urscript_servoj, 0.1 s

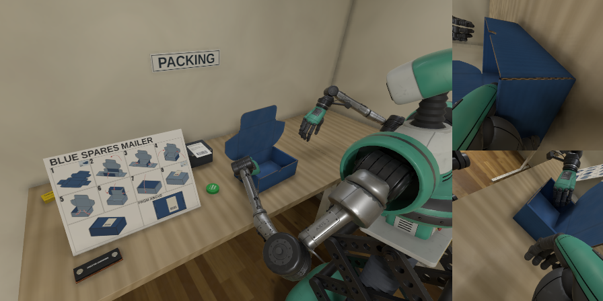R joints 59 47 -36 100 92 -93 -56, 492 -182 921, 7 -7 -99, -9 99 -7, 68, tips 15 5 124, 21 88 125, 4 88 125, -12 88 121, -28 90 109. L joints 17 52 -12 111 80 -57 -88, 523 225 825, 63 -2 -78, 6 100 1, 4, tips 15 -31 123, 21 -50 126, 5 -50 125, -12 -50 121, -27 -51 109. Torso joints 207. Base. Camera -75 791 1456, 67 -52 -52, -60 -80 3
servoj([1.0362, 0.8203, -0.6319, 1.7395, 1.6058, -1.6252, -0.9746]) # right
rq_move(75) # right
set_thumb([0.015, 0.005, 0.124]) # right
set_index([0.021, 0.088, 0.125]) # right
set_middle([0.004, 0.088, 0.125]) # right
set_ring([-0.012, 0.088, 0.121]) # right
set_little([-0.028, 0.090, 0.109]) # right
servoj([0.3029, 0.9044, -0.2116, 1.9445, 1.3936, -0.9871, -1.5391]) # left
rq_move(245) # left
set_thumb([0.015, -0.031, 0.123]) # left
set_index([0.021, -0.050, 0.126]) # left
set_middle([0.005, -0.050, 0.125]) # left
set_ring([-0.012, -0.050, 0.121]) # left
set_little([-0.027, -0.051, 0.109]) # left
set_torso([0.207])
set_base([0.000, 0.000, 0.0000])

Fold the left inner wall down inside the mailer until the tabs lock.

servoj([1.0351, 0.8204, -0.6322, 1.7399, 1.6055, -1.6245, -0.9748]) # right
rq_move(74) # right
set_little([-0.028, 0.091, 0.109]) # right
servoj([0.2925, 0.9099, -0.2057, 1.9551, 1.3927, -0.9830, -1.5345]) # left
rq_move(255) # left
set_thumb([0.018, -0.057, 0.113]) # left
set_index([0.020, -0.036, 0.120]) # left
set_middle([0.005, -0.041, 0.121]) # left
set_ring([-0.012, -0.049, 0.120]) # left
